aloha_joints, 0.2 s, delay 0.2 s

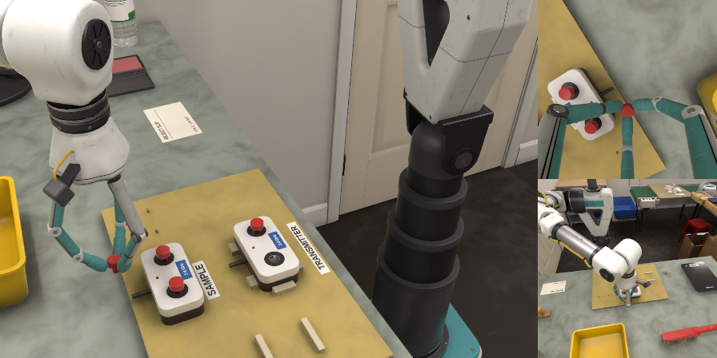R joints 113 -5 -120 60 -57 75 -71, 571 166 65, 0 0 -100, 59 -81 0, 15, tips 0 -14 199, 12 7 200, -12 7 200. Torso joints 332. Camera 541 722 587, -23 -76 -61, -95 30 -1
[1.967, -0.084, -2.091, 1.053, -0.989, 1.303, -1.236, 0.09, 0.000, -0.014, 0.199, 0.012, 0.007, 0.200, -0.012, 0.007, 0.200, 0.332]

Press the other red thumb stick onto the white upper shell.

[2.091, -0.066, -2.025, 1.359, -0.984, 1.253, -0.984, 0.00, 0.000, -0.012, 0.199, 0.009, 0.005, 0.199, -0.009, 0.005, 0.199, 0.333]
